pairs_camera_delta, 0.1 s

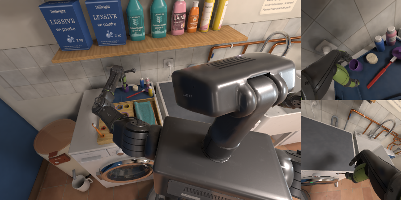R 552 45 723, -12 66 74, 25 -71 66, 13, tips 15 27 125, 15 67 126, 6 44 74, -9 40 66, -21 39 60. L -200 -121 1095, 5 71 70, 19 69 -70, 73, tips 15 -3 125, 24 -90 125, 7 -91 125, -10 -40 66, -21 -39 60. Base. Camera 788, -5 -70 -72

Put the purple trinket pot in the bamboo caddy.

R: position x=+0 y=+0 z=+0 grip=-1 thumb thumb_x=+0 thumb_y=+0 thumb_z=+0 index index_x=+0 index_y=+0 index_z=+0 middle middle_x=+0 middle_y=+0 middle_z=+0 ring ring_x=+0 ring_y=+0 ring_z=+0 little little_x=+1 little_y=+0 little_z=-1 | L: position x=-5 y=-9 z=+26 rotation rx=+0.6 ry=-1.3 rz=-0.2 grip=+1 thumb thumb_x=+0 thumb_y=+0 thumb_z=+0 index index_x=+0 index_y=-1 index_z=+0 middle middle_x=+0 middle_y=+0 middle_z=-1 ring ring_x=+0 ring_y=-1 ring_z=+0 little little_x=+0 little_y=+0 little_z=+0 | base forward=+0 left=+0 turn_left=+0.0
